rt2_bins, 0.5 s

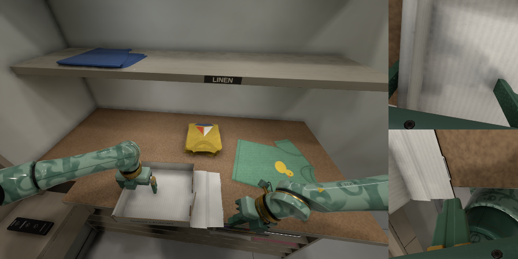R 342 -98 41, -1 55 -84, -1 -84 -55, 0. L 432 252 16, 0 1 -100, 4 -100 -1, 109. Base. Head 6 40. Camera 149 8 583, 76 7 -64, 10 -100 0

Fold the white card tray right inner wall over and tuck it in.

0 123 122 111 146 125 135 249 128 128 128 128 128 128 0 128 128 128 128 128
